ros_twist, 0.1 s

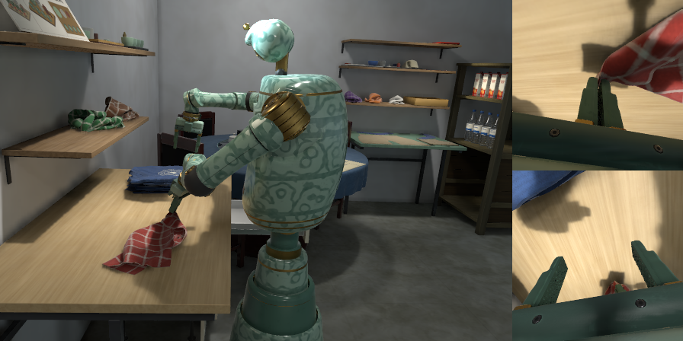R 402 -388 1045, 15 1 -99, -99 0 -15, 81. L 413 -150 857, 41 -17 -90, 38 92 0, 3. Base. Camera 153 1247 1397, -3 -97 -26, -100 2 5

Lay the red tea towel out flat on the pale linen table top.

right_twist: {linear: {x: 0.000, y: 0.000, z: 0.000}, angular: {x: 0.00, y: 0.00, z: 0.00}}
right_gripper: {position: 0.081}
left_twist: {linear: {x: -0.017, y: -0.096, z: -0.065}, angular: {x: 0.03, y: 0.04, z: -0.10}}
left_gripper: {position: 0.005}
cmd_vel: {linear: {x: 0.000, y: 0.000}, angular: {z: 0.00}}
